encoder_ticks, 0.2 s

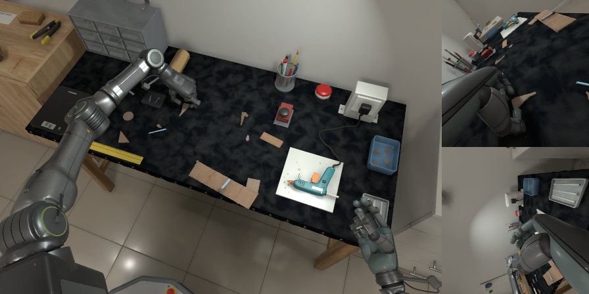R joints 55 7 46 98 -67 56, 818 36 240, -23 87 44, 66 47 -58, 30, tips 18 32 148, 28 79 150, 7 80 150, -12 48 78, -26 46 71. L joints 20 64 50 95 -80 -77, 554 735 2, 0 0 -100, -72 70 0, 23, tips 19 -27 128, 20 -84 129, 7 -52 88, -12 -48 79, -26 -46 71. Torso joints 639. Camera 410 -61 1059, 16 46 -87, 91 -41 -5
2675,2131,2575,3164,1281,2690,30,18,32,148,28,79,150,7,80,150,-12,48,78,-26,46,71,2280,2776,2617,3127,1137,1173,23,19,-27,128,20,-84,129,7,-52,88,-12,-48,79,-26,-46,71,639

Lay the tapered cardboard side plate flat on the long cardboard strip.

2675,2131,2574,3165,1281,2690,30,18,32,148,28,79,150,7,80,150,-12,48,78,-26,46,70,2283,2769,2607,3121,1140,1164,23,20,-27,128,19,-84,129,7,-52,89,-12,-48,79,-25,-46,71,639
